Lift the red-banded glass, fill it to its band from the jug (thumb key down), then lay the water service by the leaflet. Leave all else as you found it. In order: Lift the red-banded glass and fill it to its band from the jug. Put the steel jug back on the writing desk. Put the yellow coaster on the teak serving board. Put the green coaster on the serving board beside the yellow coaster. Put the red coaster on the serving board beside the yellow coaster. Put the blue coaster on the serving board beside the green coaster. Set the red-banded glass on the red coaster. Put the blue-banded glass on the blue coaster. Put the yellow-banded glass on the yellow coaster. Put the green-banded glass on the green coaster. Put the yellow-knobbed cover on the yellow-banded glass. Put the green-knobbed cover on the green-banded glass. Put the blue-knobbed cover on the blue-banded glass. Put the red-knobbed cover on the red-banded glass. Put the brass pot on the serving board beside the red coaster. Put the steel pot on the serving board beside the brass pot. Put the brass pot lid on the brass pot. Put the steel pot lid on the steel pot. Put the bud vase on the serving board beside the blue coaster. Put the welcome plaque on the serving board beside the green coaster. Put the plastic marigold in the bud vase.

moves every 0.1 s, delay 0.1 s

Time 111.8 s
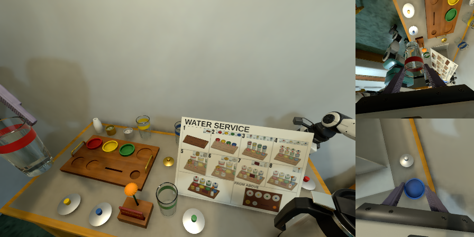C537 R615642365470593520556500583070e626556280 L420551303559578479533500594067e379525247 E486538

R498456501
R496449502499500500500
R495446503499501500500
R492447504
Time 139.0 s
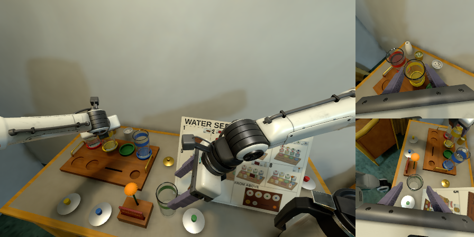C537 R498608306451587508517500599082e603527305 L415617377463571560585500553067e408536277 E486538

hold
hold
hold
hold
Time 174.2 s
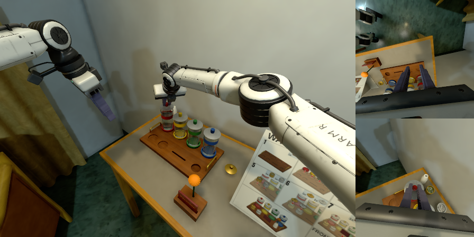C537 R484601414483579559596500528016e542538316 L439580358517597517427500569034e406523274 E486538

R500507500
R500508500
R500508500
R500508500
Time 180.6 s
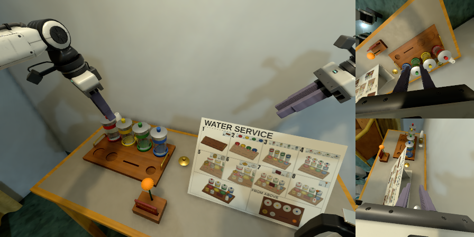C537 R587573352444581519532500595030e634537267 L439580358517597517427500569034e406523274 E486538

R537527491499495499500
R534532493499497499500
R530536495500497500500
R525539497
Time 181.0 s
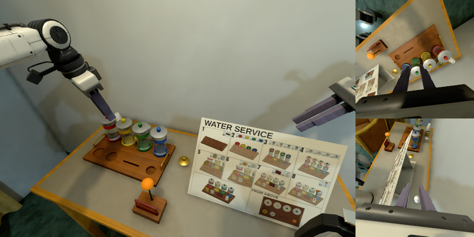C537 R603585349443581513525502597030e635539265 L439580358517597517427500569034e406523274 E486538

R522541498501500501500
R521542499
R520542500501501501500
R515543503501503501500
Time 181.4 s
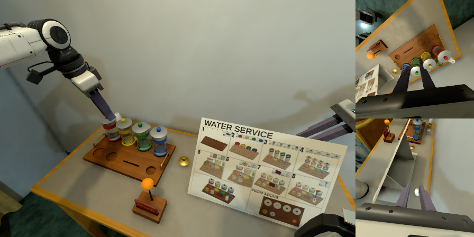C537 R613604348441580514524501597030e634540267 L439580358517597517427500569034e406523274 E486538

R510545506501506500500
R502545511501509500500
R496542514501512500500
R492534514500512500500
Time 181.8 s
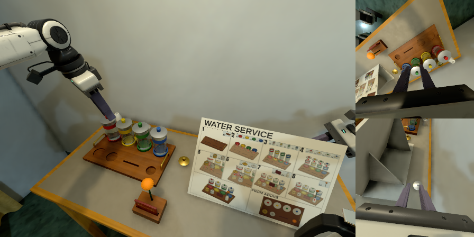C537 R616623352442579521534500594030e632542272 L439580358517597517427500569034e406523274 E486538

R490523511500510500500
R494512507501506499500
hold
hold
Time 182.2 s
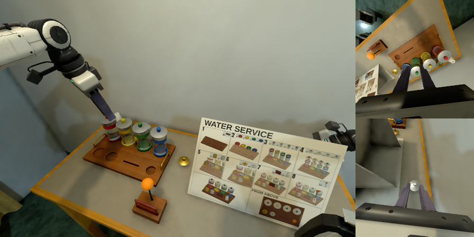C537 R613632356445579528545500589030e632543273 L439580358517597517427500569034e406523274 E486538

R500499500500500500500
R499501501
R494508504
R489515506
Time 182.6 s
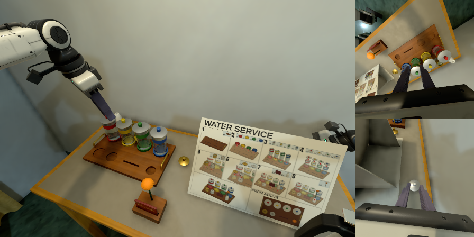C537 R611634357445579528545500589030e631543275 L439580358517597517427500569034e406523274 E486538

R487518507
R488517506e495512509
R493511503e497508505
Re499502502
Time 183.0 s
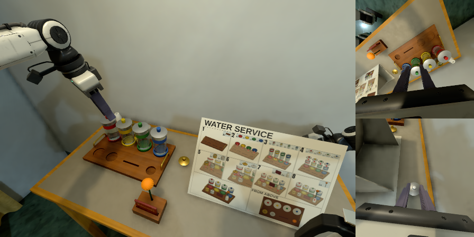C537 R607641358445579527545500589030e629547278 L439580358517597517427500569034e406523274 E486538

R500499501
R500500500500500500470
R500500500
hold
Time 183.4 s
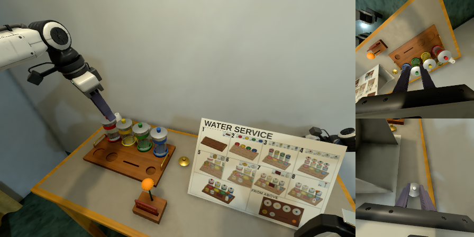C537 R607641359445579528545500589029e629547278 L439580358517597517427500569034e406523274 E486538

hold
hold
hold
R501498499
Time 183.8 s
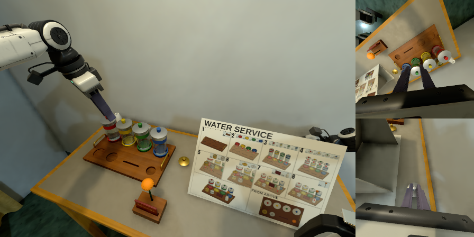C537 R607641359445579528545500589012e629547278 L439580358517597517427500569034e406523274 E486538

R508487496
R516475491500499500500
R523466485500496501500
R528462481500493501500
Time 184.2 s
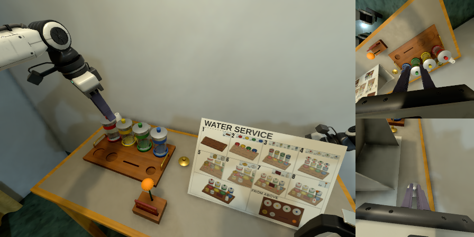C537 R611633356445579527544500590012e632544273 L439580358517597517427500569034e406523274 E486538

R528460479499492500500
R521458481499491500500
R504455488500492500500
R486454497500493501500
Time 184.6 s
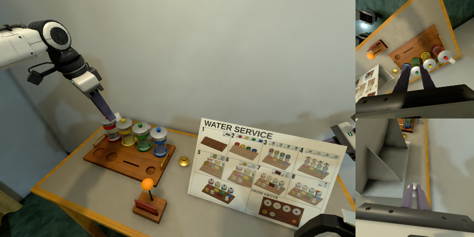C537 R622615348442579520533500594012e635541266 L439580358517597517427500569034e406523274 E486538

R471458504500495501500
R463463509499497500500
R460465511500497500500
R460465511500497501500
